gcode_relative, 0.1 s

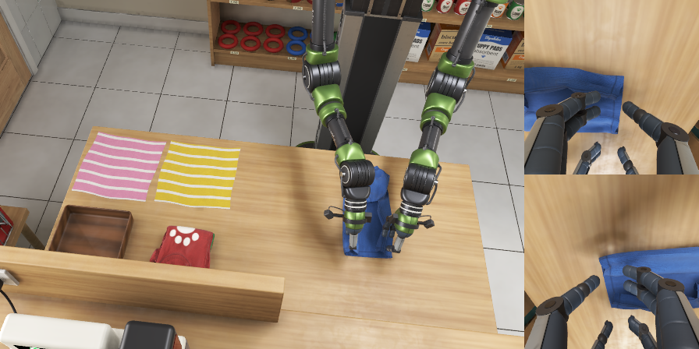R 590 -39 71, 6 13 -99, -100 0 -6, 32, tips 0 -25 146, 12 24 147, -12 24 147. L 583 74 69, 6 -14 -99, 100 1 6, 30, tips 0 24 144, 12 -24 146, -12 -23 146. Base. Camera 1259 -281 1356, -56 -3 -83, -11 99 4

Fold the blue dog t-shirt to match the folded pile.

T1 G91 G1 X0.1 Y0.5 Z-0.8 A0.1 B0.2 C0.2 S31.8
T2 G91 G1 X0.8 Y-0.5 Z-0.1 A0.0 B0.0 C0.0 S28.7
T2 M100 (thumb) 0.0 4.2 2.2
T2 M100 (index) 0.0 -3.0 1.5
T2 M100 (middle) 0.0 -3.7 1.5
